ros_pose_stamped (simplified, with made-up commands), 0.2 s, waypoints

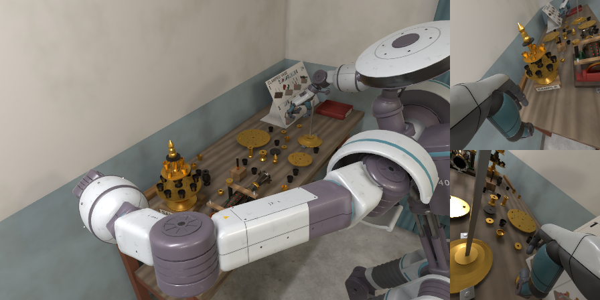R 701 -622 81, 3 2 -100, 71 70 4, 23, tips 24 28 133, 25 89 135, 9 54 93. L 744 499 203, 0 0 -100, -64 76 0, 43, tips 21 -26 153, 30 -89 155, 5 -90 155. Base. Camera -60 870 983, 56 -62 -56, -77 -63 -7
right_pose: {position: {x: 0.7008, y: -0.6219, z: 0.0808}, orientation: {x: 0.388, y: 0.922, z: 0.016, w: 0.008}}
right_gripper: {position: 0.0230}
right_thumb: {thumb_x: 0.0244, thumb_y: 0.0280, thumb_z: 0.1332}
right_index: {index_x: 0.0254, index_y: 0.0885, index_z: 0.1348}
right_middle: {middle_x: 0.0087, middle_y: 0.0543, middle_z: 0.0932}
left_pose: {position: {x: 0.7444, y: 0.4994, z: 0.2033}, orientation: {x: 0.343, y: -0.939, z: -0.001, w: 0.002}}
left_gripper: {position: 0.0431}
left_thumb: {thumb_x: 0.0211, thumb_y: -0.0258, thumb_z: 0.1531}
left_index: {index_x: 0.0300, index_y: -0.0892, index_z: 0.1550}
left_middle: {middle_x: 0.0054, middle_y: -0.0895, middle_z: 0.1547}
base: {forward: 0.0000, left: 0.0000, turn_left: 0.000}

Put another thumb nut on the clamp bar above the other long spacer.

right_pose: {position: {x: 0.7035, y: -0.6516, z: 0.0572}, orientation: {x: 0.388, y: 0.922, z: 0.014, w: 0.012}}
right_gripper: {position: 0.0227}
right_thumb: {thumb_x: 0.0244, thumb_y: 0.0278, thumb_z: 0.1332}
right_index: {index_x: 0.0254, index_y: 0.0886, index_z: 0.1348}
right_middle: {middle_x: 0.0088, middle_y: 0.0543, middle_z: 0.0932}
left_pose: {position: {x: 0.7443, y: 0.4995, z: 0.2031}, orientation: {x: 0.343, y: -0.939, z: -0.001, w: 0.002}}
left_gripper: {position: 0.0434}
left_thumb: {thumb_x: 0.0212, thumb_y: -0.0255, thumb_z: 0.1531}
left_index: {index_x: 0.0301, index_y: -0.0892, index_z: 0.1550}
left_middle: {middle_x: 0.0054, middle_y: -0.0895, middle_z: 0.1548}
base: {forward: -0.0001, left: 0.0001, turn_left: 0.000}
